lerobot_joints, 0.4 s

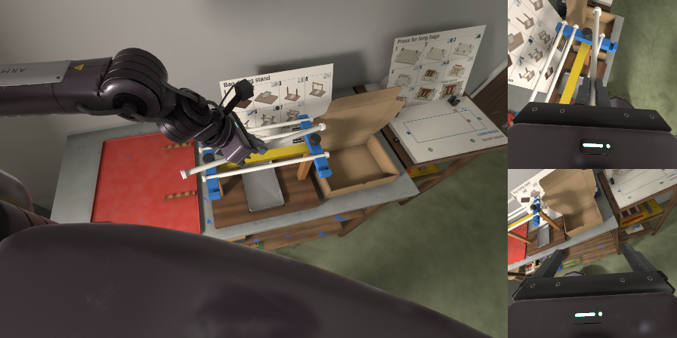R joints 70 132 -88 110 -33 44 -104, 320 -526 403, 64 42 -64, 33 -91 -26, 110. L joints 90 71 -95 140 -48 -16 -75, 412 96 374, 43 -48 -77, -73 -68 2, 11. Torso joints 911. Base. Head 17 60. Camera 117 17 805, 47 15 -87, 30 -96 0
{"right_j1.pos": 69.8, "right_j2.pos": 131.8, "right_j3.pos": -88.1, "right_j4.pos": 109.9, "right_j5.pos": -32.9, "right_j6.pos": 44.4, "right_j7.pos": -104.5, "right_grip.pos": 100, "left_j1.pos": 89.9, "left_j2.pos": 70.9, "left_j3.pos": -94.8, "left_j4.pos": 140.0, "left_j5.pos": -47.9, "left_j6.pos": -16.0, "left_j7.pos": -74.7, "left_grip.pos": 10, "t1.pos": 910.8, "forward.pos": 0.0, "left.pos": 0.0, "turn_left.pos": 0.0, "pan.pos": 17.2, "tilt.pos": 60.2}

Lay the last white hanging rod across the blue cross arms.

{"right_j1.pos": 69.9, "right_j2.pos": 131.8, "right_j3.pos": -88.3, "right_j4.pos": 109.9, "right_j5.pos": -32.8, "right_j6.pos": 44.4, "right_j7.pos": -104.6, "right_grip.pos": 100, "left_j1.pos": 77.1, "left_j2.pos": 67.0, "left_j3.pos": -104.6, "left_j4.pos": 131.6, "left_j5.pos": -25.9, "left_j6.pos": -16.6, "left_j7.pos": -103.1, "left_grip.pos": 0, "t1.pos": 911.6, "forward.pos": 0.0, "left.pos": 0.0, "turn_left.pos": 0.0, "pan.pos": 17.2, "tilt.pos": 60.2}
